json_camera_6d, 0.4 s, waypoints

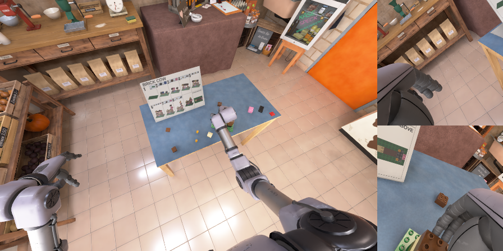R 218 -60 887, -1 46 89, 23 -86 45, 31, tips 14 22 124, 22 68 126, 5 68 125, -12 43 56, -28 40 50. L -457 180 510, 0 47 88, 39 81 -43, 96, tips 15 12 123, 26 -105 124, 5 -106 125, -16 -106 122, -40 -102 103. Base. Head -23 62. Camera 842, 0 -47 -88
{"right": {"position": [0.218, -0.060, 0.887], "rotation": [-0.974, -0.206, 0.095, 0.227, -0.863, 0.451], "gripper": 0.031, "thumb": [0.014, 0.022, 0.124], "index": [0.022, 0.068, 0.126], "middle": [0.005, 0.068, 0.125], "ring": [-0.012, 0.043, 0.056], "little": [-0.028, 0.040, 0.050]}, "left": {"position": [-0.457, 0.180, 0.510], "rotation": [0.921, -0.344, 0.182, 0.389, 0.814, -0.431], "gripper": 0.096, "thumb": [0.015, 0.012, 0.123], "index": [0.026, -0.105, 0.124], "middle": [0.005, -0.106, 0.125], "ring": [-0.016, -0.106, 0.122], "little": [-0.040, -0.102, 0.103]}, "base": [0.000, 0.000, 0.000], "head": [-0.399, 1.083]}

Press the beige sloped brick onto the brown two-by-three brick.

{"right": {"position": [0.208, -0.058, 0.858], "rotation": [-0.985, -0.157, 0.068, 0.171, -0.875, 0.454], "gripper": 0.042, "thumb": [0.015, 0.017, 0.124], "index": [0.023, 0.075, 0.126], "middle": [0.005, 0.075, 0.125], "ring": [-0.012, 0.040, 0.064], "little": [-0.028, 0.039, 0.057]}, "left": {"position": [-0.456, 0.179, 0.510], "rotation": [0.921, -0.344, 0.182, 0.389, 0.814, -0.432], "gripper": 0.096, "thumb": [0.015, 0.012, 0.123], "index": [0.026, -0.105, 0.124], "middle": [0.005, -0.106, 0.125], "ring": [-0.016, -0.106, 0.122], "little": [-0.040, -0.102, 0.103]}, "base": [0.000, 0.000, 0.000], "head": [-0.397, 1.083]}
